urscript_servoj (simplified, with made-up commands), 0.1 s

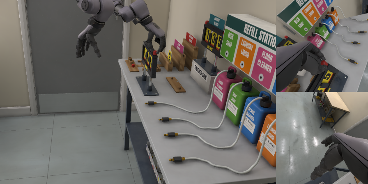R joints 52 -22 18 155 94 -15, 522 16 1024, 22 9 -97, -74 -63 -23, 96, tips 15 -12 123, 26 105 124, 5 106 125, -16 106 122, -40 102 103. L joints 4 2 88 -29 -70 57, 477 361 1013, 0 0 -100, -62 -79 0, 13, tips 15 -33 124, 22 -61 125, 5 -60 125, -12 -42 56, -28 -40 51. Torso joints 716. Base. Camera 1720 -200 1453, -83 32 -45, 33 94 6
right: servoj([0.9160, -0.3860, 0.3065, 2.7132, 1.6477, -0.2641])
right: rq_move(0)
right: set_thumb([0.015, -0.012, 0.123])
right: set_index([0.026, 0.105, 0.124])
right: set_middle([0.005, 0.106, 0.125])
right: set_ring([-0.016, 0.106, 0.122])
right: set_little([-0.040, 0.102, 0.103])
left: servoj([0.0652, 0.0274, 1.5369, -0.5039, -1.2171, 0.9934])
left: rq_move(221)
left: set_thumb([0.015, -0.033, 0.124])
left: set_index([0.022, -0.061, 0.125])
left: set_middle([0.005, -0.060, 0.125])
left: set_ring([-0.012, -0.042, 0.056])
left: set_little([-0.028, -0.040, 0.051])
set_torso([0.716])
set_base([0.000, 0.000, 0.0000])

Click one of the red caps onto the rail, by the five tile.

right: servoj([0.9152, -0.3861, 0.3078, 2.7129, 1.6484, -0.2644])
left: servoj([0.0616, 0.0269, 1.5327, -0.5060, -1.2105, 0.9977])
left: rq_move(255)
left: set_thumb([0.019, -0.059, 0.113])
left: set_index([0.020, -0.046, 0.120])
left: set_middle([0.005, -0.048, 0.119])
left: set_ring([-0.012, -0.043, 0.057])
left: set_little([-0.027, -0.040, 0.051])
